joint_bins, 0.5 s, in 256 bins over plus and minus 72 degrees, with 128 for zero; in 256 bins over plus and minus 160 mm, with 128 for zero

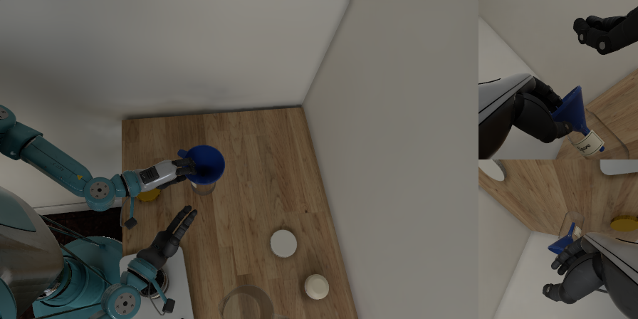R joints -42 19 7 126 136 -2 82, 349 -319 220, 87 -9 48, 48 34 -81, 28, tips 15 25 124, 21 68 125, 4 68 126. L joints 43 -13 -94 64 -42 -58 95, 448 -222 141, 63 -26 -73, -65 33 -68, 21, tips 15 -29 124, 21 -65 125, 5 -65 125. Torso joints 516. Camera 202 -474 993, 39 18 -90, 59 -80 10

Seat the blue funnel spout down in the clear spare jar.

128 128 128 128 128 128 128 75 128 128 128 128 128 128 128 128 128 128 132 129 140 130 122 121 68 128 129 128 128 128 128 128 128 128 128
